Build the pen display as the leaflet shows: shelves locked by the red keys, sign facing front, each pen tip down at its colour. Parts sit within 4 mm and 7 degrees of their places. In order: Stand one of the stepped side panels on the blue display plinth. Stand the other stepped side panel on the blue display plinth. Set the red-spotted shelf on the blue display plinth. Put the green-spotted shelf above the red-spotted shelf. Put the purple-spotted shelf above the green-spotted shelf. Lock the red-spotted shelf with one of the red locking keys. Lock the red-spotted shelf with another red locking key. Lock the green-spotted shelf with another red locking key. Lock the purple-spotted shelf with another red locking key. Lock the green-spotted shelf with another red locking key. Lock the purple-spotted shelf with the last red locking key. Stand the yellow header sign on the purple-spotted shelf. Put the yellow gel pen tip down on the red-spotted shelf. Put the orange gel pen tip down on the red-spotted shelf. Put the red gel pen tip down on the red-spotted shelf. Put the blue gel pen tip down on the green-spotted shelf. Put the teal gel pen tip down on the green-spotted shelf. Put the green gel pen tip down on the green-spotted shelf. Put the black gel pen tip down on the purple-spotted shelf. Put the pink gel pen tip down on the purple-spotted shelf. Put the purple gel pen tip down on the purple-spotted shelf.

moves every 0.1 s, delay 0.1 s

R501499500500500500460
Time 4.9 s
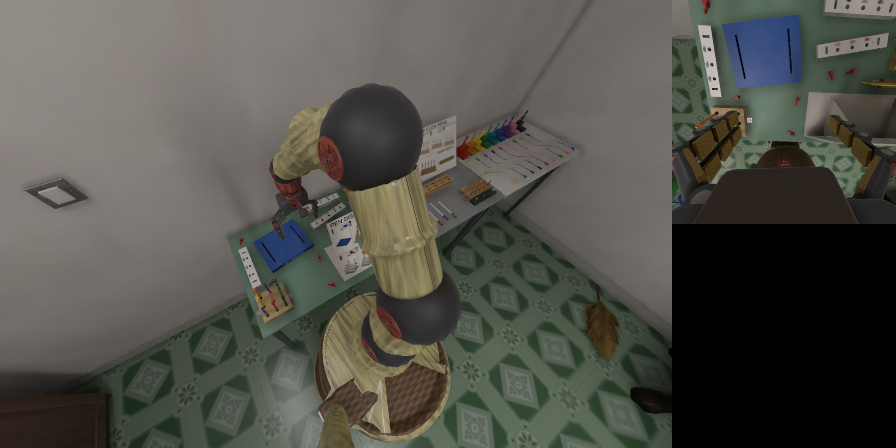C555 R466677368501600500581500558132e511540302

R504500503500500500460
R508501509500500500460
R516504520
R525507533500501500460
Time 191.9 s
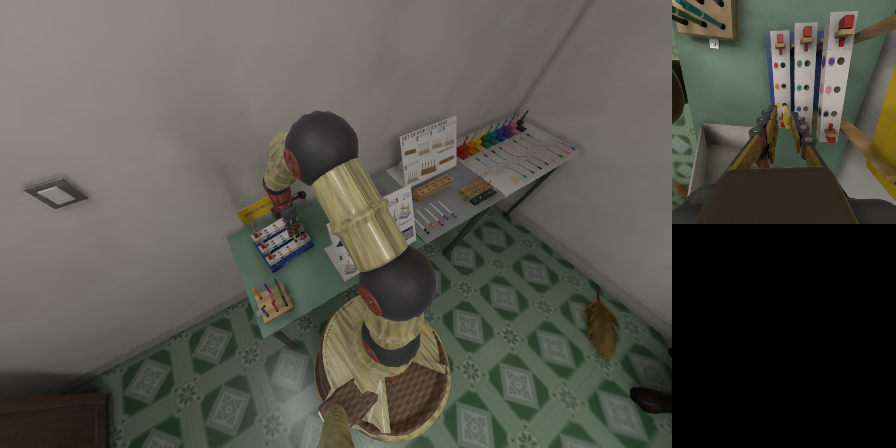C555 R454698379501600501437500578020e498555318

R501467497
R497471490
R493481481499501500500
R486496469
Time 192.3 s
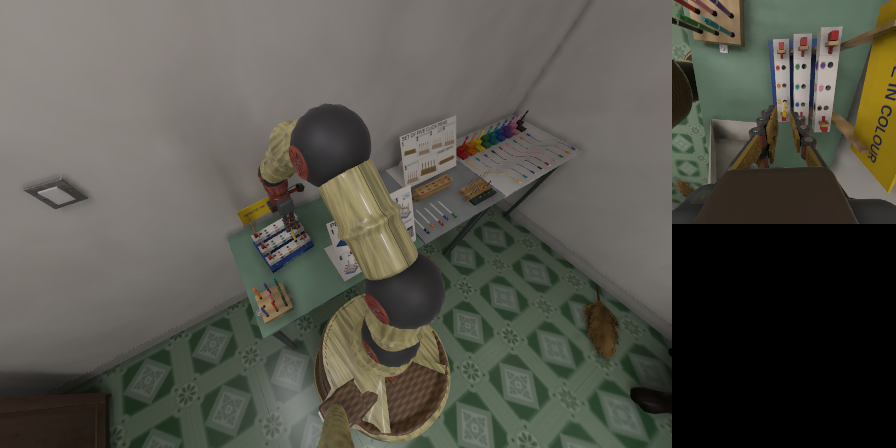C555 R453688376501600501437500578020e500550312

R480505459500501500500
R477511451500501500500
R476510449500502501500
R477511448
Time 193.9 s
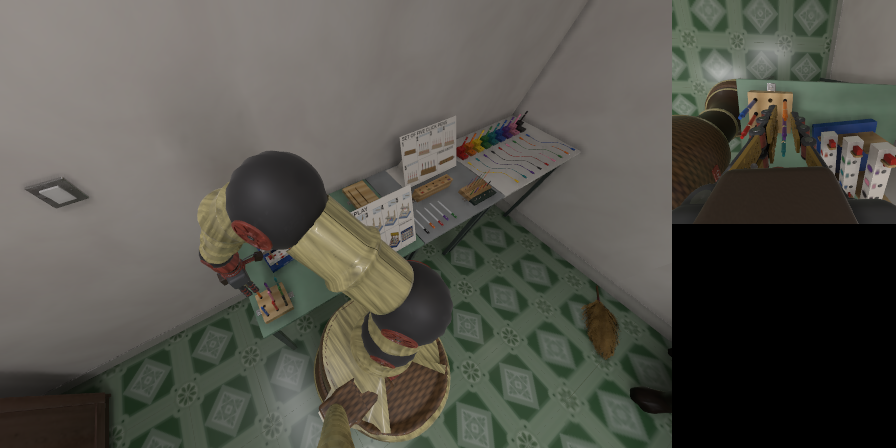C555 R425702317500600500442500581020e486551291

hold
hold
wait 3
R501504500500500501500
R501510500
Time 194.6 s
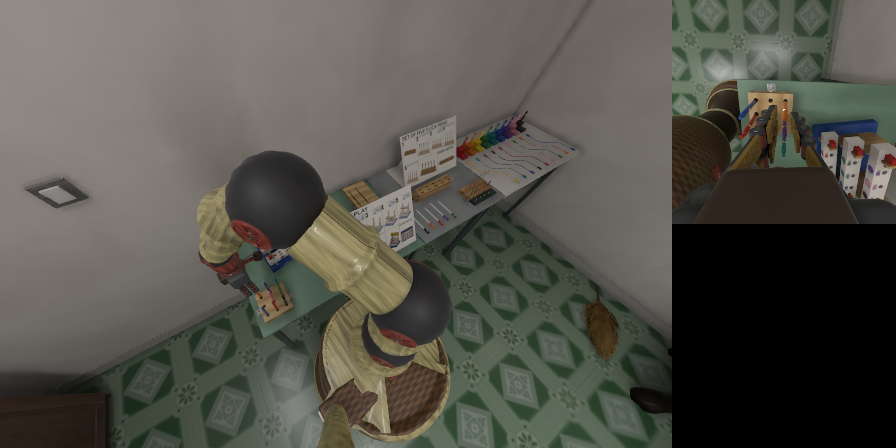C555 R425702318500600500442500581020e486551291

R502518501500500502500
R501521502
R502518501499500502500
R501511500
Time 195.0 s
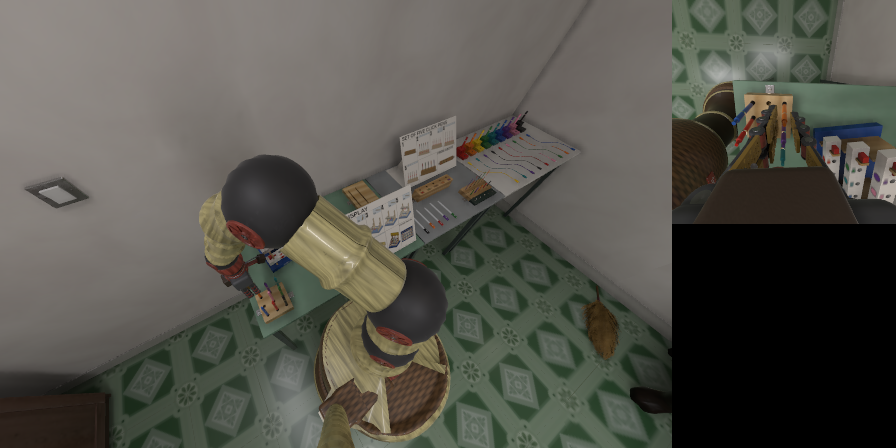C555 R425709318498600500442499581020e482555294

R501503500
hold
hold
R501499500500500501488
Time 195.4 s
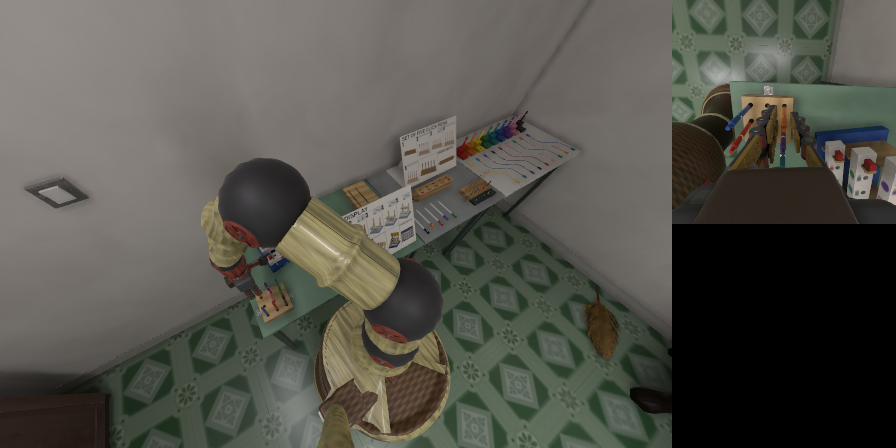C555 R425711318497600499442499581020e481556294

R501499500
hold
hold
hold
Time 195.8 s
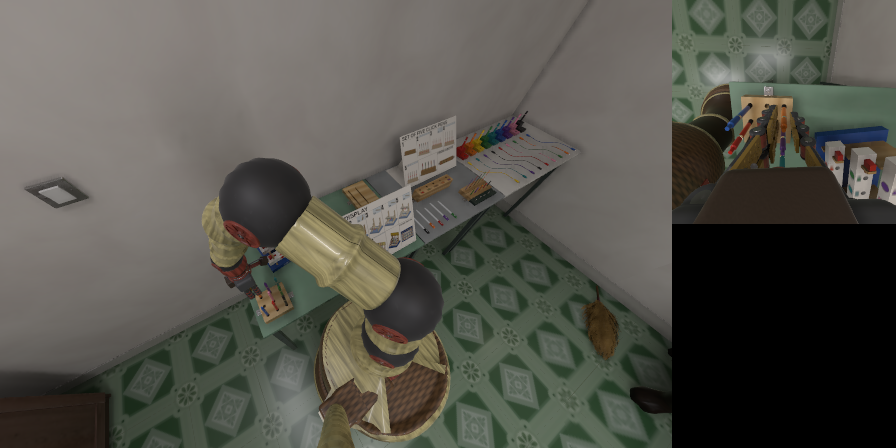C555 R425712318497600499442499581013e482556294

hold
hold
hold
R502491499
R502483500
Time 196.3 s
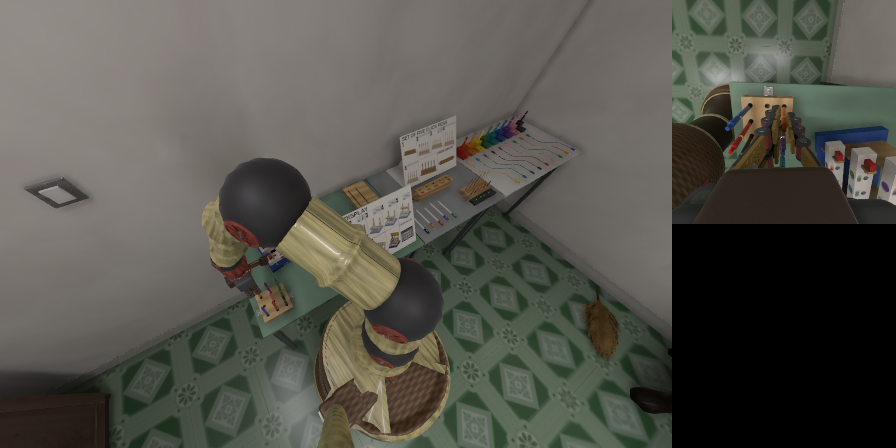C555 R425711318497600499442499581010e482555294

R502471501
R503465505
R508468516500500499500
R513477529500499499500
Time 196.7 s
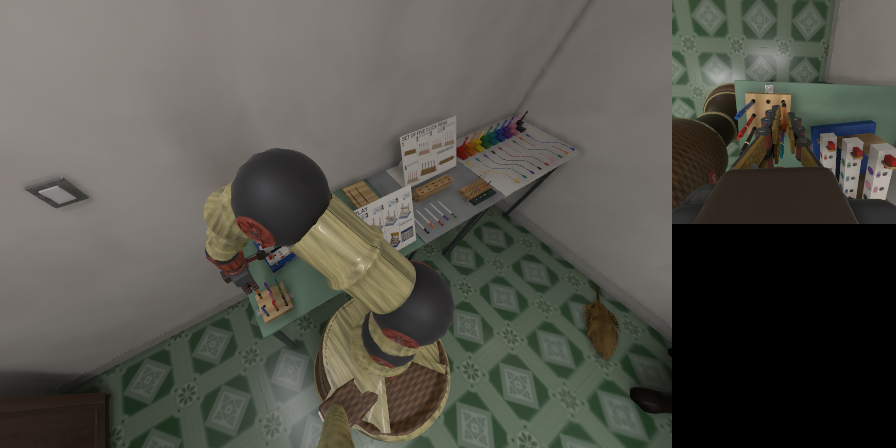C555 R426699321497600499442499581009e489550292

R517486543500499499500
R521490550501498499500
R523493553
R523492553501498499500
